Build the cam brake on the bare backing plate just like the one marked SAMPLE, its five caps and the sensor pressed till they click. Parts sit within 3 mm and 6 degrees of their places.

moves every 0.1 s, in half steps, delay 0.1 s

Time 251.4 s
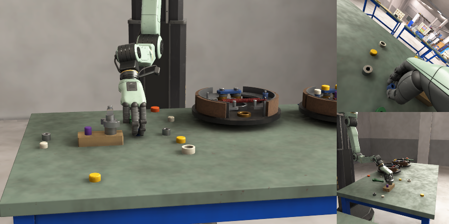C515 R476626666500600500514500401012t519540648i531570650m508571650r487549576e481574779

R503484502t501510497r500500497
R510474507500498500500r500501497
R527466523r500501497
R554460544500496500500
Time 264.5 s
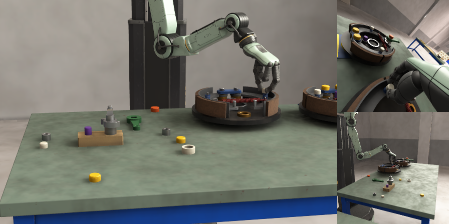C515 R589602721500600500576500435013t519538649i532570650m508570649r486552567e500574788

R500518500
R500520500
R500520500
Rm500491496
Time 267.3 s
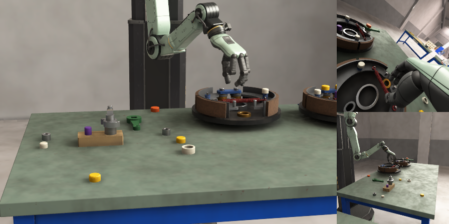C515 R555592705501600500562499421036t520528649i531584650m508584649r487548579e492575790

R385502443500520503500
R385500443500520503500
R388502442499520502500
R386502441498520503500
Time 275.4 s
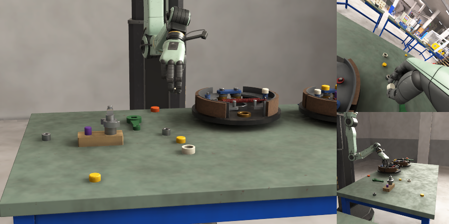C515 R511597698499600499480499402014t519541648i530573650m507574649r487551567e485576801

R596494558501498498500
R589496555
R576504548
R551516532
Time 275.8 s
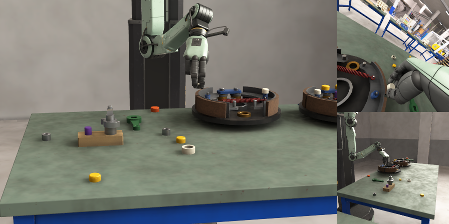C515 R531595710499600499481498402014t519541648i530573650m507574649r487551567e484576802

R526524515
R511518506
hold
Rt502526490m500488494
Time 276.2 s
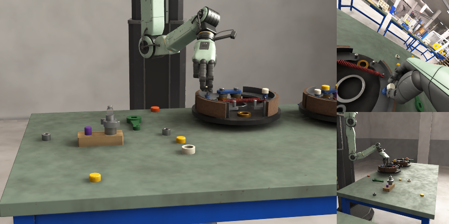C515 R536599713499600499481499402014t519541648i530573650m507574649r487551567e484576802

hold
hold
R500502500501500498500
R502502501t502524491i498486495m500489495
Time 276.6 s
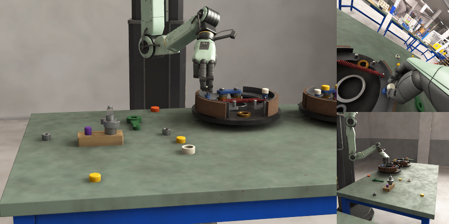C515 R536599713500600500481500402014t519541648i530573650m507574649r487551567e484576802

R502506501t501518494i499489496m500492496
R502510501
R502510501
R500510500i498490497
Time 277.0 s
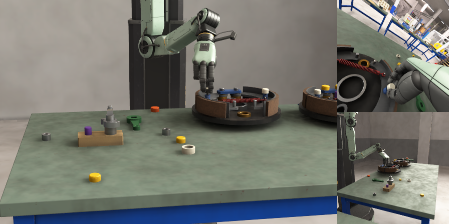C515 R536601713500600500481500402014t519540648i532572650m507574649r487551567e484576802

R500512500
R500512500
R500510500
R500512500t502520493i498490496m500491497
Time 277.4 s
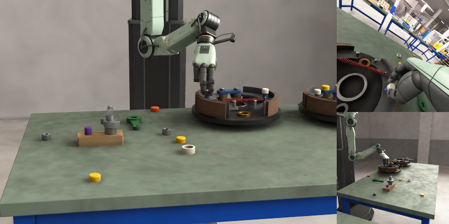C515 R536603713500600500481500402014t519540648i531572650m507574648r487551567e483576803

R500516500t503523492i497488495m500490496
R498520499t503525491i497487495m500489496
Rt504527490m500489496
Rt504528489
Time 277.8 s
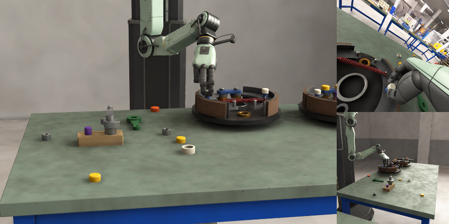C515 R536603713501600499481499402013t519540648i531571649m507573648r487551567e483576803

R501502498
hold
hold
hold
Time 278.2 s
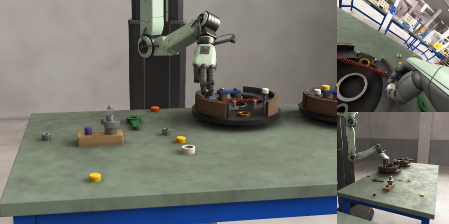C515 R536603713500600500481500402013t519540648i531571649m507573648r487551567e483576803

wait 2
R498502499t502514496i499494498m500494498
Rt500501500i500500501m500499500
R500500500t500499500i500501500m500501500
R500500500
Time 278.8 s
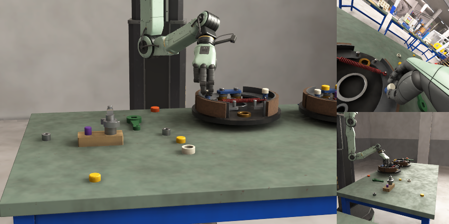C515 R536603713500600500481500402016t519538649i531572650m507574649r487551567e483576803

Rt500500499i500501499m500501499
Rm500501500
Rt500496500i500505500m500505500r500500501
Rt501493500i499508500m500508501r500498506
Rr500497508
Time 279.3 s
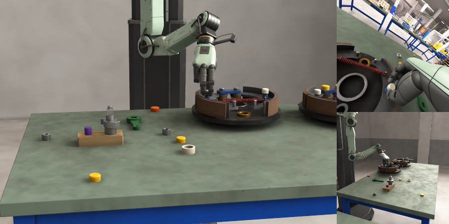C515 R536603713500600500481500402020t518536648i531574649m507576648r487551567e483576803

R498494499t501497500i500503500m501503501r500497508
R497474498t500497501i500504501m501504501r500499506
R490460487500502500500t500495501i500505501m500505501r500500504
R469468459500508500500t500496500m500503500
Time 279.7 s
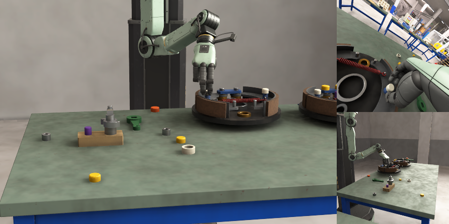C515 R536601713500600500481500402034t519530648i531582650m508584650r487548577e484576802

R448486433502516501500
R434512415502520501500r500500501
R429532408499520502500
R426538409497522500500
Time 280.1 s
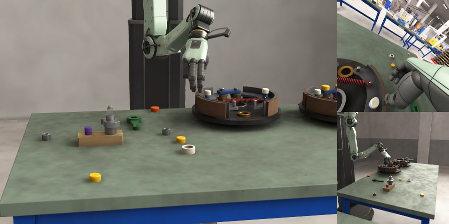C515 R526598700501600501471501404041t519526649i531586650m508586650r487548579e488576796

R426538409497522500500
R426542409499522502500
R433544413498520503500
R443548429496516502500
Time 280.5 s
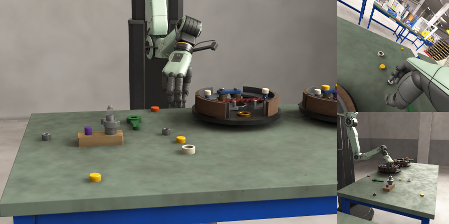C515 R509606680501600502456502410041t519526648i531586650m508586650r487548580e490575785

R459550451496512502500
R479544474
R493532492497502500500
R500518500
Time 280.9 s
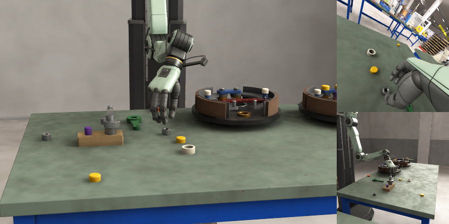C515 R500616668500600501448501414041t519526648i531586650m508587650r487548580e491573778

hold
hold
hold
R500510500502502501500
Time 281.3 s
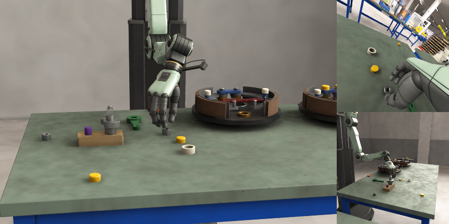C515 R500619668500600500448500414041t519526648i531586650m508587650r487548580e490573779

R497522500
R497526500499500502500
R499524502
R502520501
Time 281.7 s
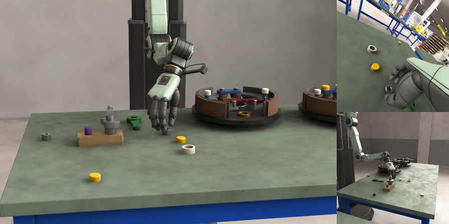C515 R499623668500600500448500415041t519526648i531586650m508587650r487548580e490573779

R500514500
R500506500
hold
hold
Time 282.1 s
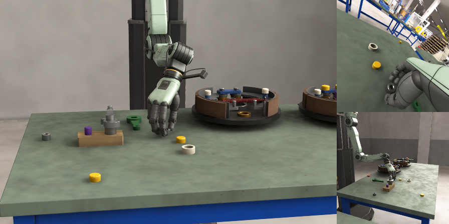C515 R499626668499600500448500415041t519526648i531586650m508587650r487548580e490574780

R500500500t500501500i500497500m500499500
Rt500505500i500494500m500495500
Ri500494500
Rt500504500i500494500m500495500
Rt500503500i500494500m500495500
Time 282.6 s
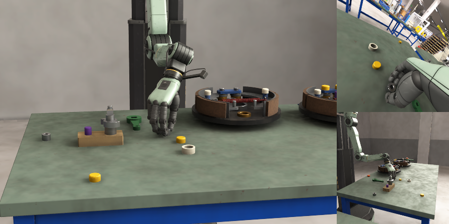C515 R499626668499600500448500415032t519531648i531580650m508582650r487548580e490574780

Rt500503500i500494499m500495500
Rt500504500i500494499m500495500
Rt500504500i500499500m500495500
Rt500499500m500495500
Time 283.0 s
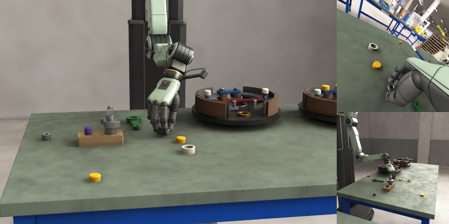C515 R499626668499600500448500415023t519533649i531574650m508576650r487548580e490574780

Rm500495500
Rt501506499i500497499m500499499
Rt501515497i499493498m500497498r500500497
Rr500500496
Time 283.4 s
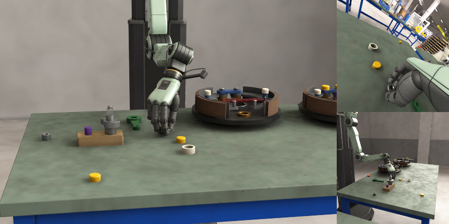C515 R499626668499600500448500415021t520533649i531574650m508573650r487548580e490574780

R500496500t501515496i499493498m500495498
R500488500t502515496i499492498m499494498r500500496
R500476500t502516495i498490497m499493497
R502460501r500500497
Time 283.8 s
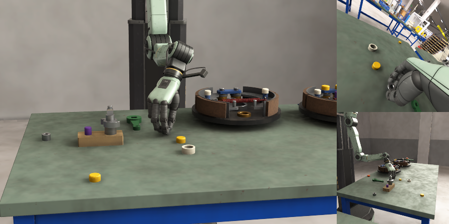C515 R499624668499600500448500415019t519536648i531574650m508573650r487548574e490574780

R508430503500502500500t502516496m500493497r500501497
R522408507t502518495i498488496m500492497r500501497
R555414517502504501500t502520494i498487496m500491496r500501497
R587434528503506500500t502521494r500501497
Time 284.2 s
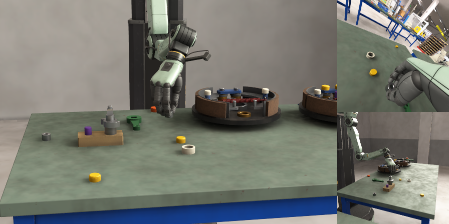C515 R503608670499600499447499416019t519536648i531574650m508573649r487549571e491573778

R606460536501506498500r500501498
R615480540500506500500r500502498
R620488541502506501500
R620488541503506500500
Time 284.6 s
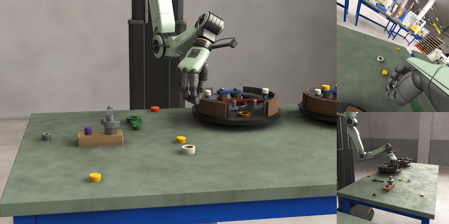C515 R527600677499600499442499418018t519536648i531574650m508572649r487551568e499572776

R620488541501508498500
R620488541501508498500
R620488541501506498500
R617490541501506498500
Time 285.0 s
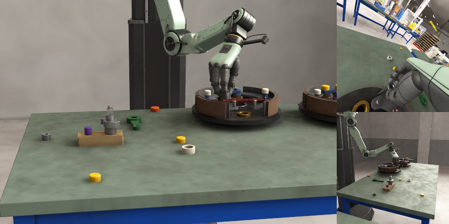C515 R553598686499600499438499422018t519536648i531574650m508572649r487552567e511568773

R603494536503506500500
R585502530503504500500
R554514518501502498500
R524520508
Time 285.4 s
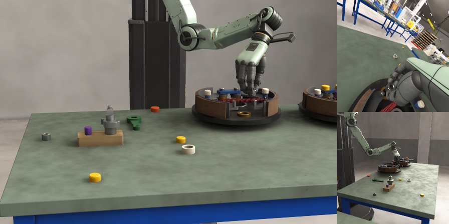C515 R574598693499600500435499424018t519536648i531574650m508572649r487552567e525563770

R508514503
hold
hold
hold
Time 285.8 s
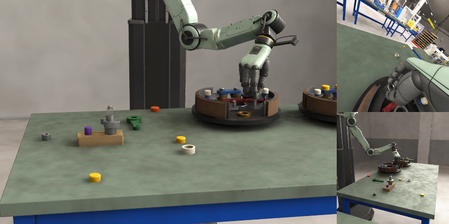C515 R576600694499600500435500424018t519536648i531574650m508572649r487552567e526562770

R497500500
R496502502500500497500
R497504500
R499506502
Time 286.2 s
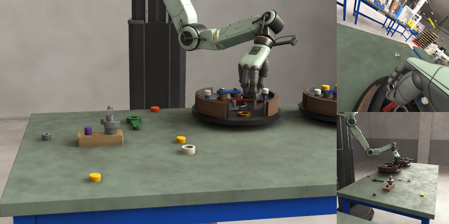C515 R576601694501600500435500424018t519536648i531574650m508572649r487552567e525563771

R500510500
R500510500
R500510500
R500510500
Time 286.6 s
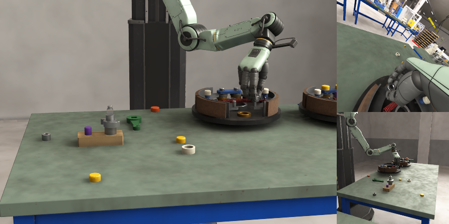C515 R576603694501600500435500424018t519536648i531574650m508572649r487552567e525563771

R500510500
R500510500m500492497
R500510500
R500510500
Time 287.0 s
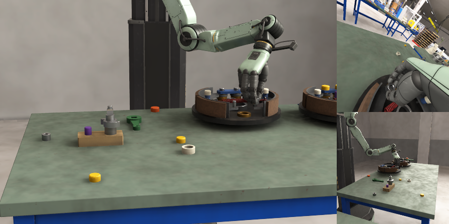C515 R576605694501600500435500424018t519536648i531574650m508572649r487552567e524563771

R500510500
R500510500
R500508500
hold
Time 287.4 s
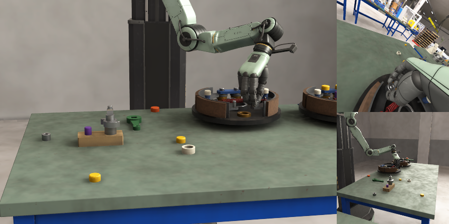C515 R576607694501600500435500424019t519536648i531574650m508573649r487552567e524563771

hold
Rt501511497i499493498m500496498
R501500498t499500500i500499500m500499500
Rt500499500i500501500m500501500
R500498500
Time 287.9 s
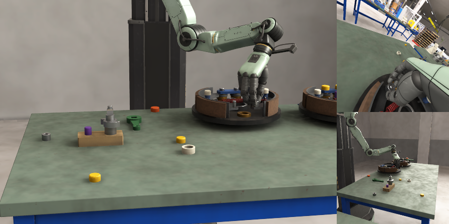C515 R576607694501600500435500424020t519535649i531574650m508573649r487552567e524563771

R500498500t501500500i500501500m500501500
Ri500501500m500501500
Rt500496500i500506500m500505500r500500501
Rt501494500i499507500m500509500r500498506
